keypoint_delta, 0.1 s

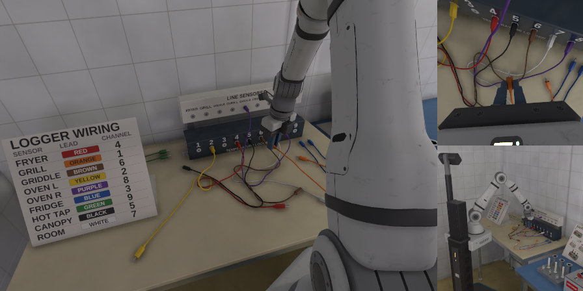R 161 460 631, -8 99 11, 80 0 60, 14. Base. Camera 568, -3 58 81, 100 5 0

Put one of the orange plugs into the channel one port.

R433490497512500509492501490 B500500500
